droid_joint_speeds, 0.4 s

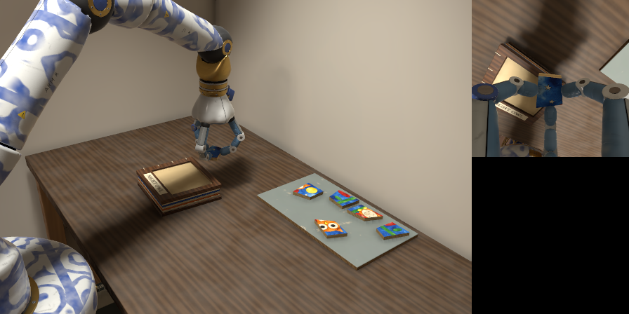R joints -24 43 -6 76 6 62 103, 575 196 91, -2 1 -100, 7 -100 -1, 34, tips 0 -27 133, 22 13 132, -20 12 132. Torso joints 533. Base. Camera 67 -632 596, 50 73 -46, 83 -56 1

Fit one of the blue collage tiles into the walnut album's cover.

[-0.44, 0.04, -0.19, 0.16, 0.18, -0.14, 1.19, 0.87, 0.000, 0.000, 0.000, 0.000, 0.000, 0.000, 0.000, 0.000, 0.000, 0.000, 0.000, 0.000, 0.000]
